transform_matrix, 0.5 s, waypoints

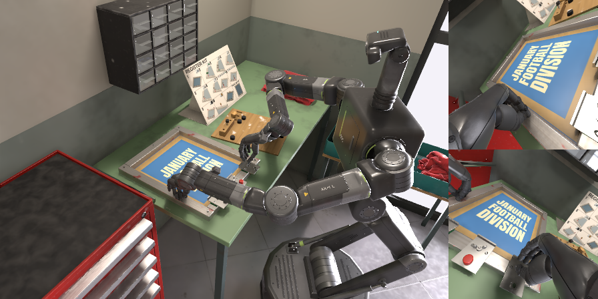R 397 -137 86, 7 11 -99, 85 -53 0, 7, tips 15 38 123, 21 59 125, 4 60 125, -12 60 122, -28 62 109. L 640 44 40, 2 -1 -100, -47 88 -1, 0, tips 13 -49 121, 21 -44 123, 5 -49 123, -12 -51 122, -28 -88 110. Base. Camera 515 948 975, -1 -79 -61, -100 -2 5
right matrix: 0.524 0.849 0.070 0.397 0.841 -0.529 0.113 -0.137 0.133 -0.001 -0.991 0.086; gripper: 0.007; thumb: 0.015 0.038 0.123; index: 0.021 0.059 0.125; middle: 0.004 0.060 0.125; ring: -0.012 0.060 0.122; little: -0.028 0.062 0.109
left matrix: -0.881 -0.474 0.016 0.640 -0.474 0.881 -0.008 0.044 -0.011 -0.015 -1.000 0.040; gripper: 0.000; thumb: 0.013 -0.049 0.121; index: 0.021 -0.044 0.123; middle: 0.005 -0.049 0.123; ring: -0.012 -0.051 0.122; little: -0.028 -0.088 0.110
base: 0.000 0.000 0.000

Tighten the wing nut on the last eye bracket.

right matrix: 0.532 0.844 0.069 0.399 0.835 -0.536 0.121 -0.135 0.139 -0.006 -0.990 0.078; gripper: 0.011; thumb: 0.015 0.034 0.124; index: 0.021 0.060 0.125; middle: 0.004 0.060 0.126; little: -0.027 0.063 0.109
left matrix: -0.881 -0.473 0.002 0.637 -0.473 0.881 0.004 0.047 -0.004 0.002 -1.000 0.022; gripper: 0.001; thumb: 0.021 -0.082 0.098; index: 0.019 -0.027 0.113; middle: 0.005 -0.038 0.118; little: -0.027 -0.087 0.110
